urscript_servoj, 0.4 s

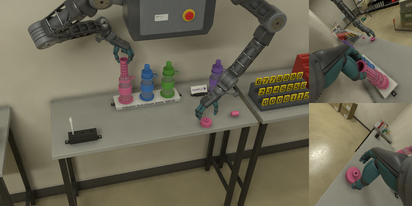R joints 8 61 -95 92 -32 9 30, 46 -259 66, 1 2 -100, -12 99 2, 80, tips 15 -1 124, 24 94 126, 7 95 126, -10 40 66. L joints 22 52 -58 110 -97 59 110, 324 131 284, 0 -5 -100, 29 96 -5, 32, tips 16 -22 124, 24 -69 125, 6 -70 125, -10 -43 57. Torso joints 738. Base. Camera -1210 346 1213, 76 -19 -62, -23 -97 1
servoj([0.1337, 1.0608, -1.6638, 1.5980, -0.5586, 0.1516, 0.5165]) # right
rq_move(42) # right
set_thumb([0.015, -0.001, 0.124]) # right
set_index([0.024, 0.094, 0.126]) # right
set_middle([0.007, 0.095, 0.126]) # right
set_ring([-0.010, 0.040, 0.066]) # right
servoj([0.3858, 0.9080, -1.0131, 1.9281, -1.6869, 1.0332, 1.9219]) # left
rq_move(170) # left
set_thumb([0.016, -0.022, 0.124]) # left
set_index([0.024, -0.069, 0.125]) # left
set_middle([0.006, -0.070, 0.125]) # left
set_ring([-0.010, -0.043, 0.057]) # left
set_torso([0.738])
set_base([0.000, 0.000, 0.0000])

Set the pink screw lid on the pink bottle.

rq_move(41) # right
set_index([0.023, 0.094, 0.126]) # right
servoj([0.3493, 0.8347, -1.0452, 1.7782, -1.7000, 0.9805, 1.8112]) # left
rq_move(210) # left
set_thumb([0.020, -0.060, 0.110]) # left
set_index([0.021, -0.048, 0.118]) # left
set_middle([0.006, -0.051, 0.117]) # left
set_ring([-0.010, -0.043, 0.056]) # left
set_base([0.000, 0.000, -0.0003])
